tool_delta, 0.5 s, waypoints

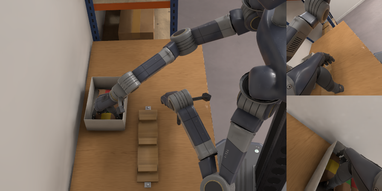R -222 1217 917, -1 100 1, -100 -1 5, 64, tips 15 -7 124, 15 98 125, 6 45 63, -10 42 57, -22 41 51. L 69 1148 884, 0 100 0, 19 0 -98, 84, tips 15 3 124, 21 -96 125, 4 -96 125, -13 -97 121, -27 -96 106. Base. Camera 1993, -4 76 65, 100 5 0

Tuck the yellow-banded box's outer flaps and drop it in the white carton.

R500500503500500500490t500501500i500500501m500500500r500500500l500500500 L500500500500500500499t500500500i500499500m500501500r500501500l500498500 B500500500
